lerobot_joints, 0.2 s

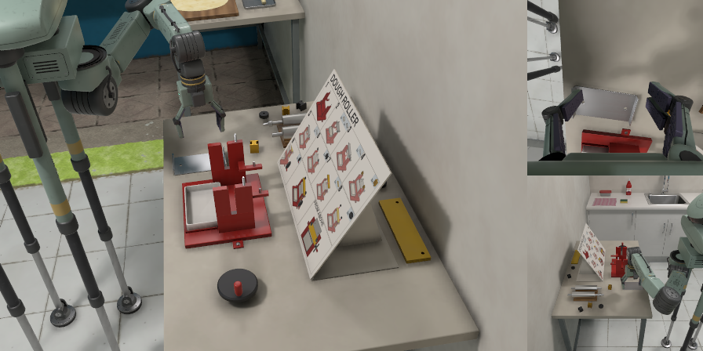R joints -70 102 70 143 -113 -91 4, 496 -25 69, 0 0 -100, 99 17 0, 99. Torso joints 606. Base. Camera 532 -1299 889, 8 78 -62, 99 -14 -5
{"j1.pos": -69.8, "j2.pos": 102.3, "j3.pos": 70.5, "j4.pos": 143.5, "j5.pos": -113.0, "j6.pos": -91.3, "j7.pos": 4.1, "grip.pos": 83, "t1.pos": 605.9, "forward.pos": 0.0, "left.pos": 0.0, "turn_left.pos": 0.0}

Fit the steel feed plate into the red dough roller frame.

{"j1.pos": -66.1, "j2.pos": 103.1, "j3.pos": 70.1, "j4.pos": 140.3, "j5.pos": -113.7, "j6.pos": -92.1, "j7.pos": 5.7, "grip.pos": 49, "t1.pos": 605.8, "forward.pos": 0.2, "left.pos": 0.2, "turn_left.pos": 0.0}
